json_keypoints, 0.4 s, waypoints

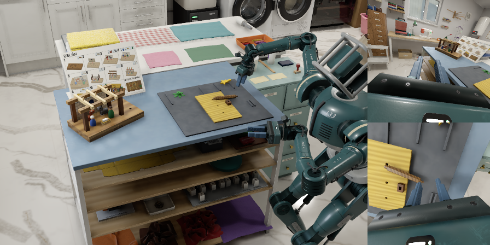R 302 -563 103, 15 -18 -97, -81 -58 -2, 35. L 455 13 186, 97 -26 0, -26 -97 -1, 30. Base. Camera 1051 1421 1225, -18 -82 -55, -98 21 0
{"right": {"points": [284.0, -541.3, 219.5, 324.3, -546.5, 103.3, 279.5, -578.5, 102.2]}, "left": {"points": [339.1, 43.8, 185.0, 448.5, -11.6, 185.3, 461.6, 37.2, 185.9]}, "base": [0.0, 0.0, 0.000]}

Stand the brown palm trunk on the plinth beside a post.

{"right": {"points": [271.6, -549.0, 209.4, 333.0, -547.7, 102.7, 308.4, -596.9, 102.2]}, "left": {"points": [338.9, 43.7, 185.8, 448.3, -11.6, 186.0, 461.3, 37.2, 186.6]}, "base": [-0.6, -0.2, 0.000]}
